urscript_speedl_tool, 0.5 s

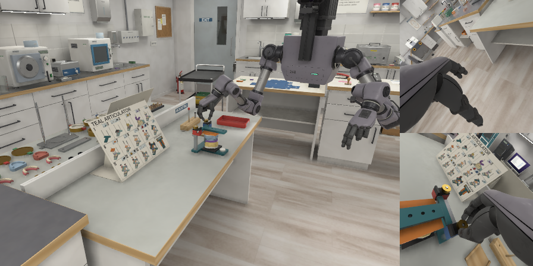R 35 484 1443, -1 100 -1, -98 -1 -18, 18, tips 14 29 125, 22 63 124, 5 62 125, -11 41 61, -27 39 55. L 620 436 999, 0 100 0, 76 0 65, 96, tips 15 10 124, 26 -103 125, 5 -104 125, -11 -40 66, -27 -37 59. Base. Camera 650, 0 37 93, 100 0 0

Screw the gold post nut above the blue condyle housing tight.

speedl(in_tool([-0.001, 0.001, 0.000, 0.01, -0.02, 1.45]), a=5) # right
rq_move(248) # right
set_thumb([0.000, 0.000, 0.000]) # right
set_index([0.000, 0.000, 0.000]) # right
set_middle([0.000, 0.000, 0.000]) # right
set_ring([0.000, 0.000, -0.003]) # right
set_little([0.000, 0.000, 0.000]) # right
speedl(in_tool([0.000, 0.000, 0.000, 0.00, 0.00, 0.00]), a=5) # left
rq_move(0) # left
set_thumb([0.000, 0.000, 0.000]) # left
set_index([0.000, 0.000, 0.000]) # left
set_middle([0.000, 0.000, 0.000]) # left
set_ring([0.000, 0.000, 0.000]) # left
set_little([0.000, 0.000, 0.000]) # left
set_base([0.000, 0.000, 0.000])
